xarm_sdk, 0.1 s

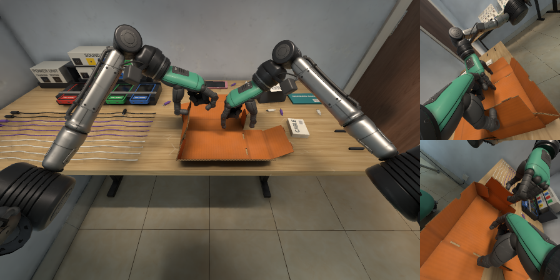R 596 -84 863, 0 -5 -100, 3 100 -5, 50, tips 15 1 125, 16 88 126, 6 43 74, -10 40 66, -22 39 60. L 577 37 920, 3 -16 -99, -12 98 -16, 30, tips 16 -16 107, 16 -79 108, 6 -43 74, -10 -40 66, -21 -39 60. Base. Head 0 31. Camera 196 1 1195, 71 0 -71, 0 -100 0
right.set_servo_cartesian([595.7, -83.8, 863.2, -177.3, -0.2, 178.0])
right.set_gripper_position(444)
right.move_thumb(15.3, 0.5, 124.6)
right.move_index(15.6, 87.9, 126.2)
right.move_middle(6.2, 43.4, 74.3)
right.move_ring(-10.0, 40.3, 65.8)
right.move_little(-21.6, 39.1, 60.0)
left.set_servo_cartesian([576.9, 37.2, 920.5, -170.6, 0.4, -172.9])
left.set_gripper_position(268)
left.move_thumb(15.9, -15.8, 106.9)
left.move_index(15.8, -78.6, 107.6)
left.move_middle(6.2, -43.4, 74.4)
left.move_ring(-9.8, -40.3, 66.1)
left.move_little(-21.3, -39.3, 59.9)
base.move(0.0, 0.0, 0.0)
head.move(0.1, 31.0)

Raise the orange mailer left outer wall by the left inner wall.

right.set_servo_cartesian([567.3, -98.9, 897.7, -180.9, 0.5, 170.5])
right.set_gripper_position(335)
right.move_thumb(15.3, 11.5, 124.6)
right.move_index(15.6, 79.9, 125.2)
right.move_middle(6.2, 43.4, 73.7)
right.move_ring(-10.4, 40.1, 66.2)
right.move_little(-21.4, 39.1, 59.4)
left.set_servo_cartesian([597.8, 40.8, 904.8, -179.7, 0.0, -178.9])
left.set_gripper_position(266)
left.move_thumb(15.8, -15.1, 106.1)
left.move_index(15.5, -78.7, 107.5)
left.move_middle(6.2, -43.3, 74.4)
left.move_ring(-9.9, -39.8, 65.6)
left.move_little(-20.9, -38.5, 59.3)
base.move(-0.2, 0.0, 0.0)
